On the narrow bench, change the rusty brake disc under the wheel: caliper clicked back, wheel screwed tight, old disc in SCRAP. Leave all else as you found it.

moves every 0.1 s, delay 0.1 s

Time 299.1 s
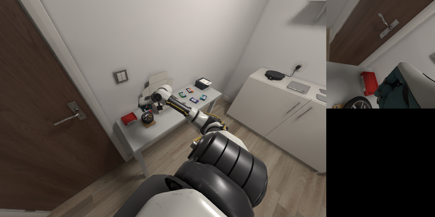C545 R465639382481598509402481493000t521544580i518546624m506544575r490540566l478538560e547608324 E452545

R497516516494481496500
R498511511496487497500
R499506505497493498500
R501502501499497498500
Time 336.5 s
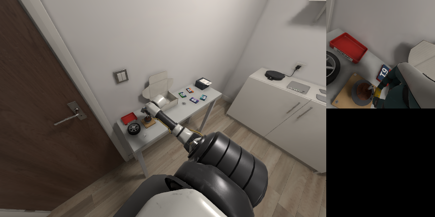C545 R474657390500600500440500580006t515532624i515562625m507544563r490542556l478542551e538623309 E452545

hold
R510498495t504528488i506471486m500501500r500502499
R521499491500499500500t503524491i504475490
R534505486t503520493i504478492r500501500
R539511483t503518494i499480492
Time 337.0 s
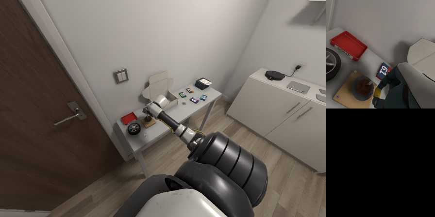C545 R479658388500600501439500580005t513533623i525561626m507545563r490543555l478542551e550620308 E452545

R541518482t508515496i493483493
R537522484t509515496i499484494
R529523488t506515495i501486495
R521522491t502515495i501487495
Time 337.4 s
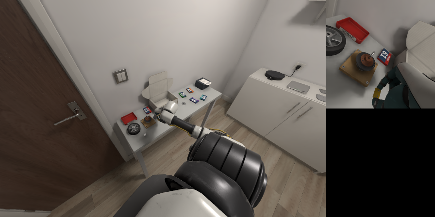C545 R493664382500600501439499580008t516530624i516561625m507545563r490543556l478542551e565613306 E452545

R511518495499500500500t500514496i501487496
R504514497i502487496
R500507499t499513496
hold
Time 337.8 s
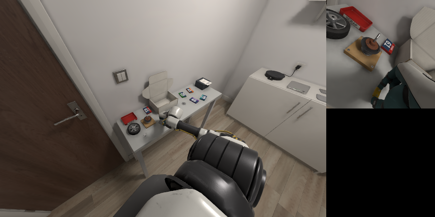C545 R499672380500600500439500579008t518531624i515562625m507545563r490543556l478542551e569612303 E452545

R499499500i502487496
hold
hold
Rt500506498i501493498
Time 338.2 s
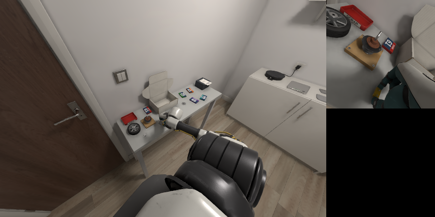C545 R499673380500600500439500579008t517531624i515562625m507545563r490543556l478542551e568613302 E452545

Rt501500500i500499500
Rt500498500i500502500
Rt500496500i500504500
Rt499492500i500509500m500500502r500499502l500499501
Ri500508500m500498506r500497504l501497503
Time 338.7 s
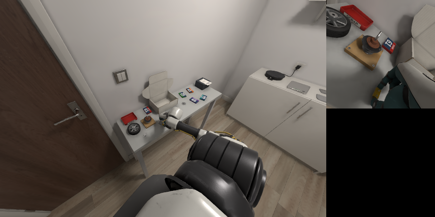C545 R499673380500600500439500579013t517527624i515566626m507545563r490543556l478542551e568613302 E452545

Rt499496500i500505500m500498507r500499505l500499504
Rt499499500i500501500m499499507r500499503l500499503
R499493500m499500505r500500502l501499505
R499485500m500500504r500500502
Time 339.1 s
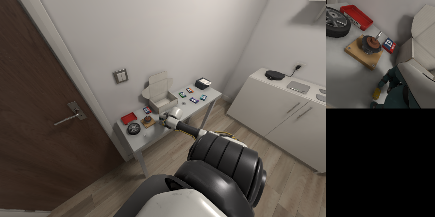C545 R499673380500600500439500580021t516521624i515572626m506543572r490541561l478539556e569613303 E452545

R496477500500503501500r500500502l501500504
R491472501500509502500r500500502
R484467503499518504500r500500502
R475461505498525506500r500500502
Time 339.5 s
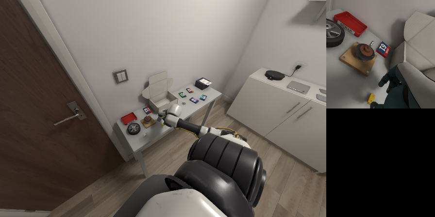C545 R496663380497600499449499586021t515522624i515572626m507543574r490541564l479539559e570610305 E452545

R467464507498530508500
R458474508498531508500r500499501
R454485508498530508500r500499501
R455492508498526507500
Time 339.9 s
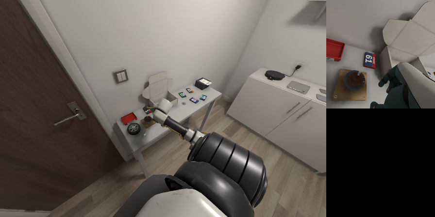C545 R480652384485599500489498599021t515522624i515572626m507543574r490540566l479539560e545625303 E452545

R463495506499521505500
R473497504499515503500
R484498502500509502500
hold
